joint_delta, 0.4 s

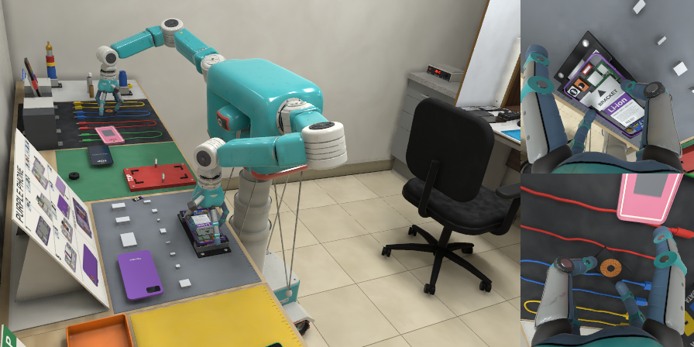R joints 71 104 -83 99 104 -71 47, 386 -564 59, 1 1 -100, 79 -62 0, 42, tips 0 -28 122, 80 0 120, 0 27 122, -86 0 117. L joints 86 87 -90 128 -88 71 50, 368 335 43, 0 0 -100, 99 -14 0, 54, tips 0 34 123, 91 0 112, 0 -33 123, -93 0 112. Torso joints 337. Base. Camera 833 1233 740, -50 -73 -46, -85 52 11

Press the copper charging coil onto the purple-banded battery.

R548483560629477429580485t500507498i496500502m500489497r500500500 L526515522502540532488504t500501500i505500496m500498500r496500496
